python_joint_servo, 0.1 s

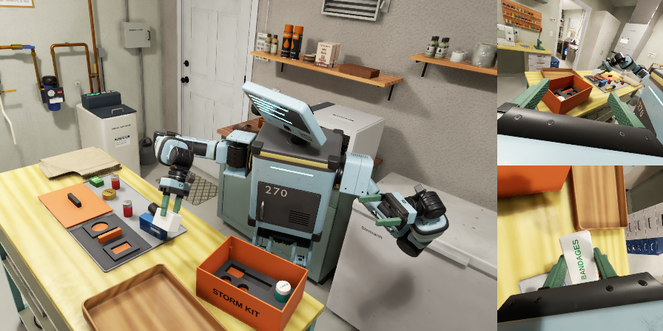R joints 105 87 -78 132 -102 75 -24, 413 -378 1157, 58 5 -81, 77 -35 53, 48. L joints 26 51 31 128 -59 71 -18, 339 287 1304, 41 -91 -8, -91 -42 4, 110. Torso joints 504. Base. Camera 1329 104 1890, -87 -20 -45, -27 96 9
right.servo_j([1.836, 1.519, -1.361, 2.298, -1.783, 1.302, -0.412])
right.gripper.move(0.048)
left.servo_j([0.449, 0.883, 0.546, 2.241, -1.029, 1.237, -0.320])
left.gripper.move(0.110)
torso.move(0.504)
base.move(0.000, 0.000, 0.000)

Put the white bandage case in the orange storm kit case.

right.servo_j([1.823, 1.367, -1.340, 2.249, -1.772, 1.306, -0.325])
right.gripper.move(0.040)
left.servo_j([0.448, 0.882, 0.547, 2.241, -1.028, 1.238, -0.321])
